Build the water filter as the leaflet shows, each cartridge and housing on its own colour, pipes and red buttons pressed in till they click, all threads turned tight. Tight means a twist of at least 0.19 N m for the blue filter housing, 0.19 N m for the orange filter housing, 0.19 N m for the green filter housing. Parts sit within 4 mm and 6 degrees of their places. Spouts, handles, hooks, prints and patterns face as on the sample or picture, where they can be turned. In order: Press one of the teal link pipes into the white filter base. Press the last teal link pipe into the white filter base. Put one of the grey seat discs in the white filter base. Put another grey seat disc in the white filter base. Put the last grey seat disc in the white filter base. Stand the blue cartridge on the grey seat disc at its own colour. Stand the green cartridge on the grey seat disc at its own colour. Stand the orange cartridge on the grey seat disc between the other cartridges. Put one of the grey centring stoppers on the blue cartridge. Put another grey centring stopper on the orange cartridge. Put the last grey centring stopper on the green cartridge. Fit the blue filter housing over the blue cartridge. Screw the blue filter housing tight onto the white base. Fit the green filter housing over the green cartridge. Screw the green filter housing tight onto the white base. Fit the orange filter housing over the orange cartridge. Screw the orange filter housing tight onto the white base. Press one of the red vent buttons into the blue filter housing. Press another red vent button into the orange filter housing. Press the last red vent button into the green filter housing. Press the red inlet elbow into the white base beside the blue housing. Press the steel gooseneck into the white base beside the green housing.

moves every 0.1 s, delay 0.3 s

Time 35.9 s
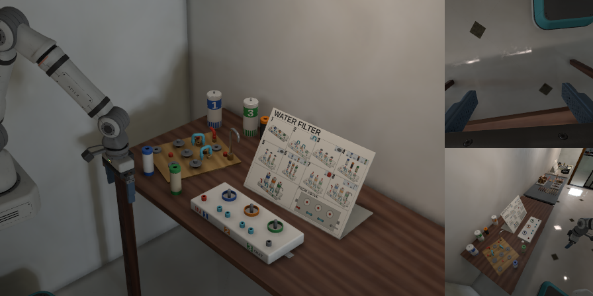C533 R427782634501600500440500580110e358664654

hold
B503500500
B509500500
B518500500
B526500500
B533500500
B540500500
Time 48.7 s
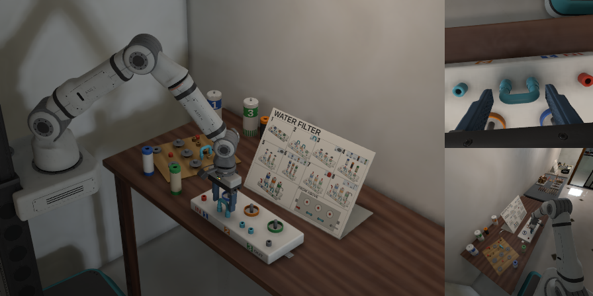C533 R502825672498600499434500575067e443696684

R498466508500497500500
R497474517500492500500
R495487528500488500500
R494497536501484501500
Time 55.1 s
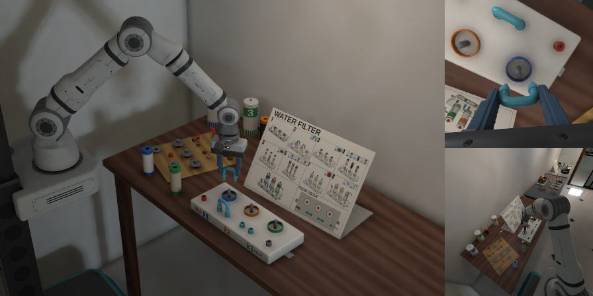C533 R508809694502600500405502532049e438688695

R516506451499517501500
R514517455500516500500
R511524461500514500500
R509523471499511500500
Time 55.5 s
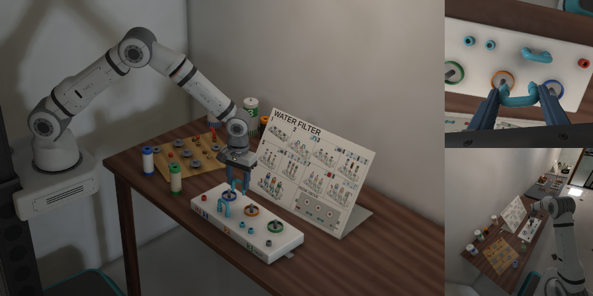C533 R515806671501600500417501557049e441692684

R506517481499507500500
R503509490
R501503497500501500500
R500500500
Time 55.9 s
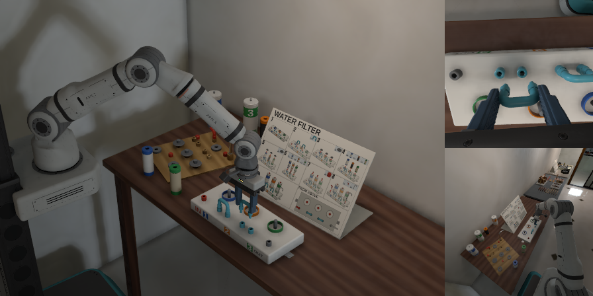C533 R520815654500600500431500573049e446703675

hold
hold
R499504500
R498509501
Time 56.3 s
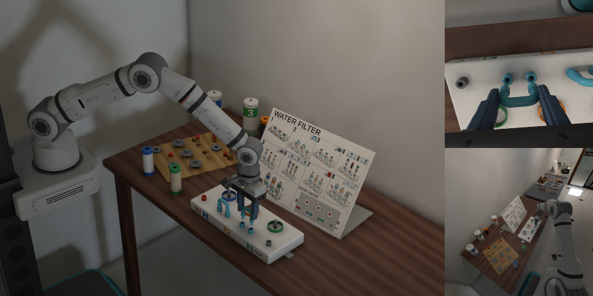C533 R520818651500600500434500575049e448705673

R499512500
R500512500
R500512500
R500511500
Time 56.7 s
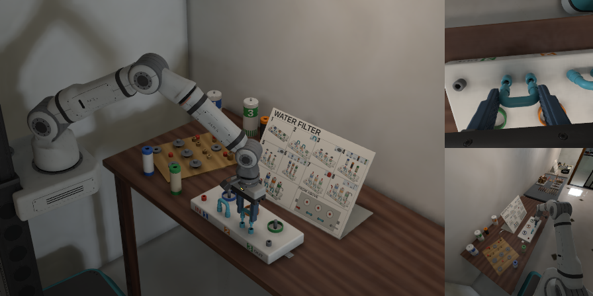C533 R520820652500600500433500575049e448706673

R500511500
R500511500
R500514501
R500516501
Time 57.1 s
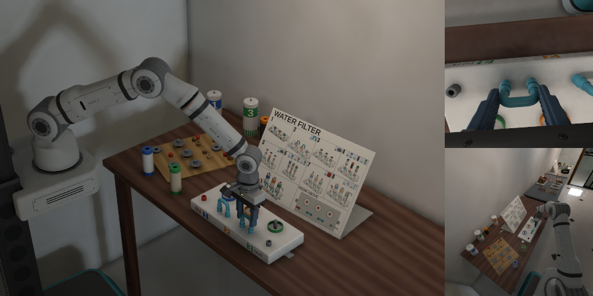C533 R520825651500600500433500575049e450709673

R500517501
R500518501
hold
hold
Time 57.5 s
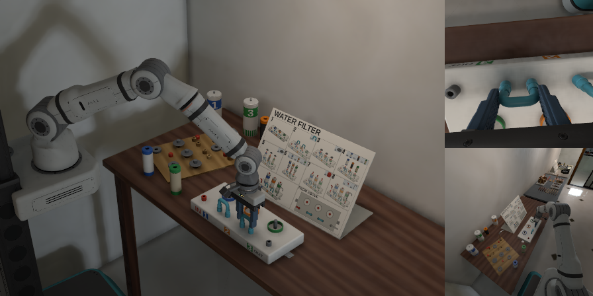C533 R520825651500600500433500575050e450710672

R500508501
R500499501
R500497501
R500496501
hold
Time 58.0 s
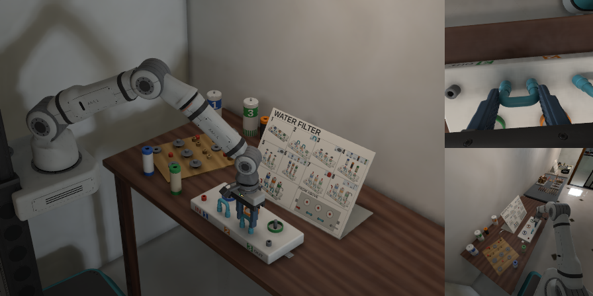C533 R520825651500600500433500575049e450710672

hold
R500496501500500500518
hold
hold
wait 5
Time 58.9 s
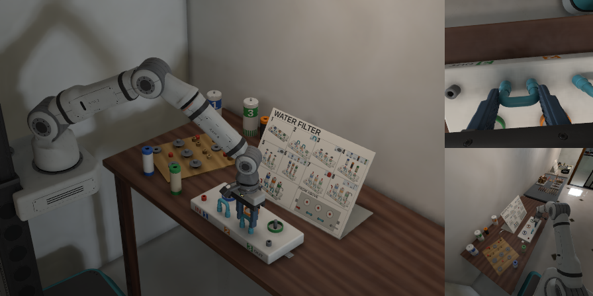C533 R520825651500600500433500575050e450709672

R500500500
hold
hold
hold
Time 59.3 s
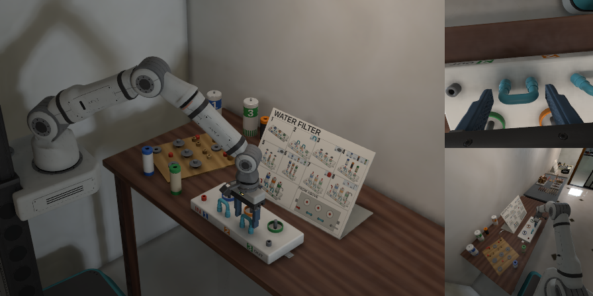C533 R520824652500600500433500575067e449709673

R500490500
R500480501
R499470503
R499468508500500500489
R498475519
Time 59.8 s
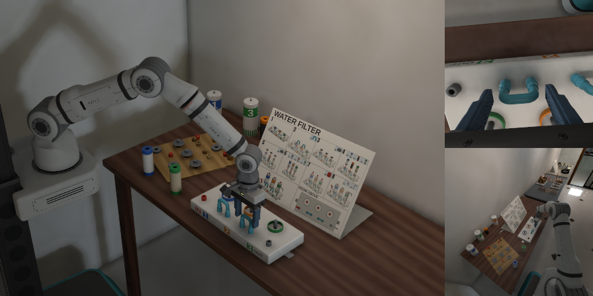C533 R520823652500600500433500575067e449708673

R496487531
R492498541
R490504548
R488507550
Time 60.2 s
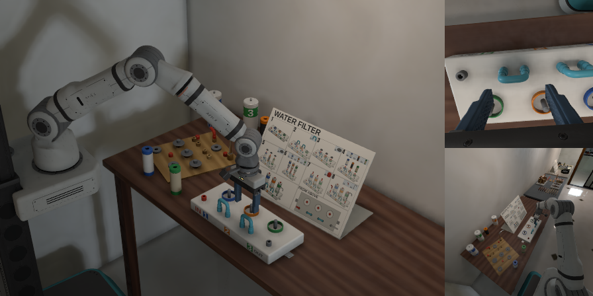C533 R520811656500600500433500575067e445700676

R486508550
R484508549
R482507549
R480507548
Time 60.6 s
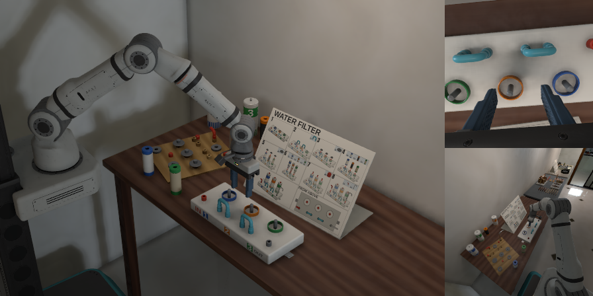C533 R516812676500600500433500575056e443695686

R478507546
R475507545
R473508544500500500500
R472508543
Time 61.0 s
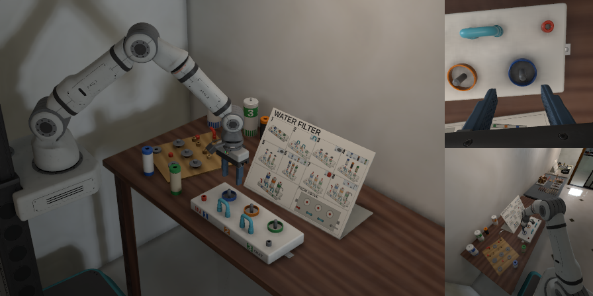C533 R508815697500600500434500575056e441692698

R470507541
R467507540
R466507539
R464507537
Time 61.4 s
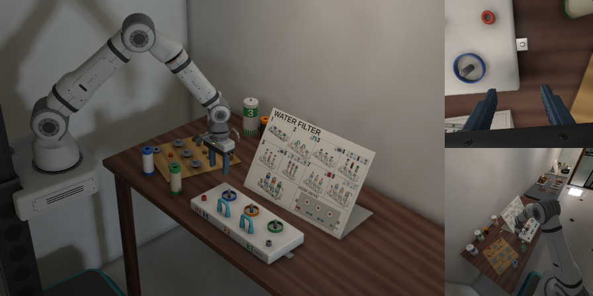C533 R497819717500600499434501575056e438689709

R463508535
R461509533
R460510532
R461512529
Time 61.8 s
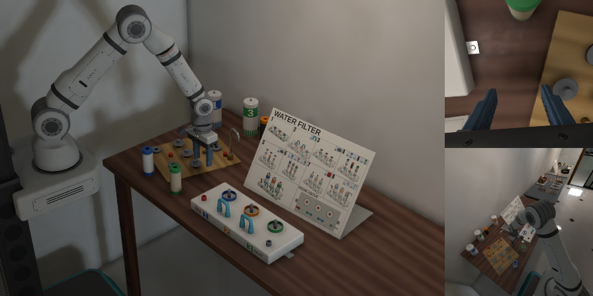C533 R482822734500600499434501575056e432686719

R464514525
R472513519
R481511512
R490506506
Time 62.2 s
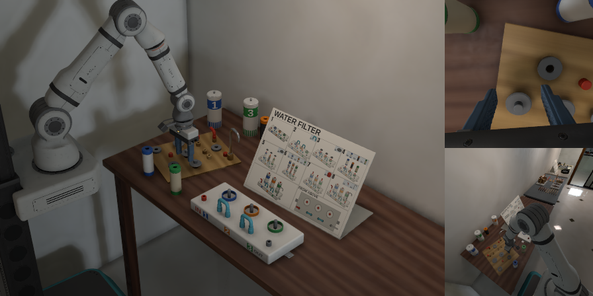C533 R465827748500600500434501575056e427685730

hold
R500500500
hold
R500502500
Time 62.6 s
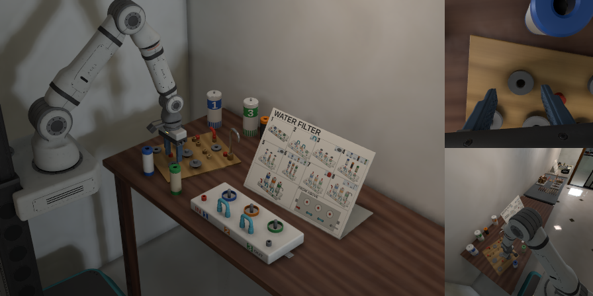C533 R456831754500600500434500575056e426687736

R499509500
R499517501
R500518501
R500513500500500500460
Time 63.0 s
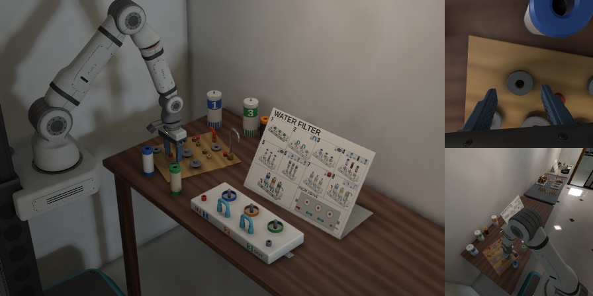C533 R456832754500600500434500575056e426687736

R499507499500500500460
R500504500500500500460
R500502500500500500460
R500500500500500500460
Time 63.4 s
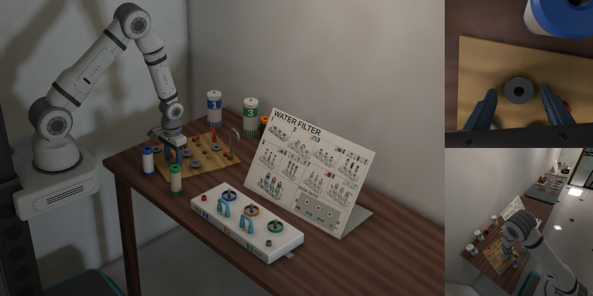C533 R456839755500600500434500575056e430692738

hold
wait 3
R501490499
R502480498
R506473492
